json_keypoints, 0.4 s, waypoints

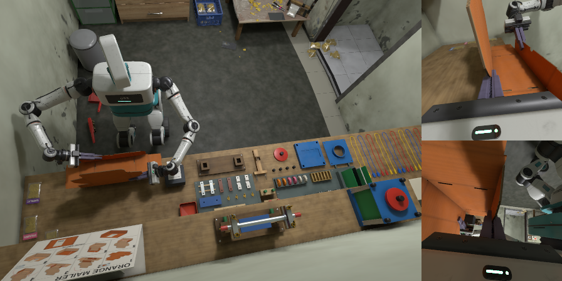R 438 -178 817, -6 83 -55, -100 -7 1, 3. L 584 12 824, 6 -94 -34, -100 -7 2, 3. Base. Camera 969 289 2326, -37 13 -92, 10 99 10
{"right": {"points": [445.8, -278.0, 882.9, 449.6, -177.2, 816.9, 426.9, -178.8, 817.1]}, "left": {"points": [577.4, 124.4, 865.0, 573.2, 10.9, 824.6, 595.6, 12.5, 824.1]}, "base": [0.0, 0.0, 0.000]}

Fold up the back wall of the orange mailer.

{"right": {"points": [446.9, -276.3, 882.5, 475.2, -173.6, 817.0, 405.1, -178.4, 816.9]}, "left": {"points": [577.2, 123.3, 861.6, 574.7, 10.1, 820.6, 594.7, 11.5, 820.2]}, "base": [0.1, 0.1, 0.000]}
